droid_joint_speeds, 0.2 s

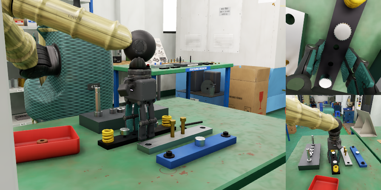R joints 124 33 53 103 -65 -69 -39, 741 -127 870, 0 0 -100, -100 -7 0, 46. Torso joints 476. Base. Camera 1378 -571 1125, -80 57 -19, 58 81 0

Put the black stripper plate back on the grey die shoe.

[0.04, -0.01, 0.01, -0.01, 0.04, -0.04, -0.01, 0.68, 0.001, 0.000, 0.000, 0.00]
